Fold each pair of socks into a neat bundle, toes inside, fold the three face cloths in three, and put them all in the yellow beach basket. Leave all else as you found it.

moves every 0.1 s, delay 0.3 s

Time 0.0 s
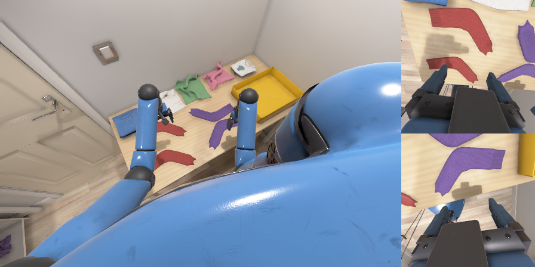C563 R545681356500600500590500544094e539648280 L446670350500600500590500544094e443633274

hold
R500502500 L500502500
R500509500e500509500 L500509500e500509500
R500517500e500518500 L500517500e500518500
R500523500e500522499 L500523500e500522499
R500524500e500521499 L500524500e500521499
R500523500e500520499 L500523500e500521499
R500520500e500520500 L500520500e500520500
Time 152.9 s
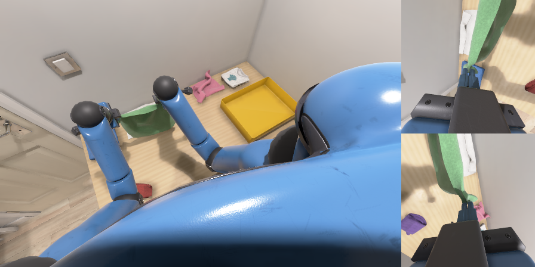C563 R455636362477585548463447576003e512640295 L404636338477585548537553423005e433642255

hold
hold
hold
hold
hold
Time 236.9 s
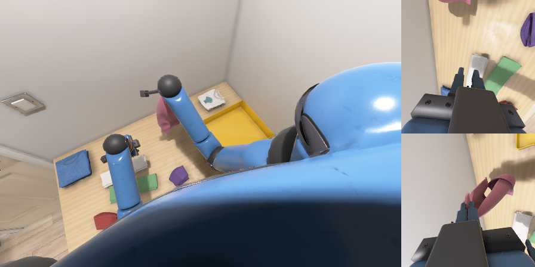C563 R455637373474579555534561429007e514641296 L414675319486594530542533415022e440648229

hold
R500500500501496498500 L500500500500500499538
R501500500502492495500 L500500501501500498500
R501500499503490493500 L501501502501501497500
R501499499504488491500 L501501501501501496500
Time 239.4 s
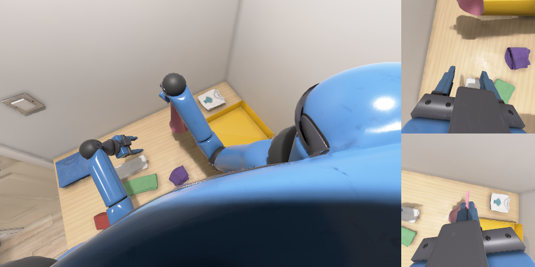C563 R459637372474580554551464578006e515641296 L416679326539581543548522415060e435647234

R502500499505482488500 L500501503502501495500
R501500499505483489500 L500501502502501495500
R501500500505485490500 L501501502501501496500
R501499500504488492500 L501501501501501497500
R501500499503491494500 L501500501501500497500
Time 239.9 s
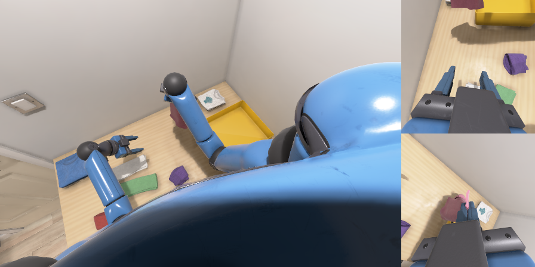C563 R460637372474581553510448585006e516641296 L416680327549575545549520415060e433647236

R501500499502494496500 L500500501501500498500
R501499500501497498500
R500499500
hold
hold
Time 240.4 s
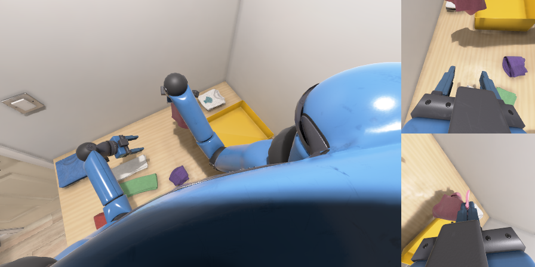C563 R460637372474581553495444583006e516641296 L416681328552572546549519415060e432647236

hold
hold
hold
hold
hold
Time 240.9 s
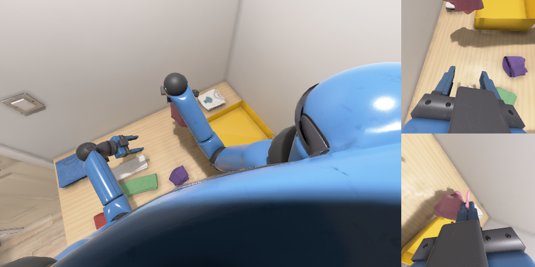C563 R460637372474581553495444583006e516641296 L416681328551572546549519415060e432647236

hold
hold
hold
hold
hold
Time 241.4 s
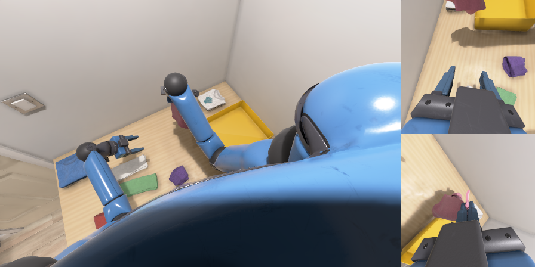C563 R460637372474581553495444583006e516641296 L416681328551572546549519415060e432647236

hold
hold
hold
hold
hold
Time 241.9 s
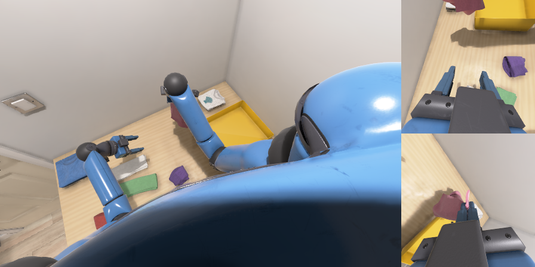C563 R460637372474581553495444583006e516641296 L416681328551572546549519415060e432647236

hold
hold
hold
hold
hold
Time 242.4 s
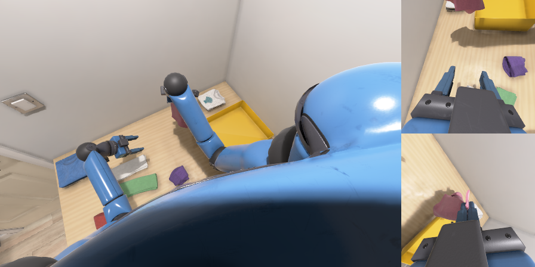C563 R460637372474581553495444583006e516641296 L416681328551572546549519415060e432647236

hold
hold
hold
hold
hold
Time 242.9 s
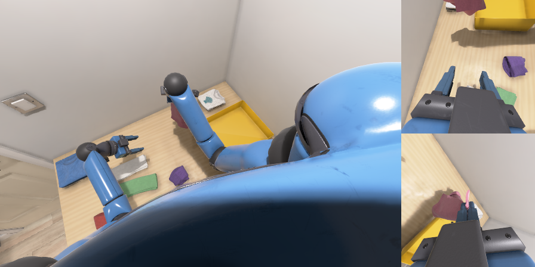C563 R460637372474581553495444583006e516641296 L416681328551572546549519415060e432647236

hold
hold
hold
R501500499501496498500 L503500501500500498490
R502500497502492496500 L506499504501501495500
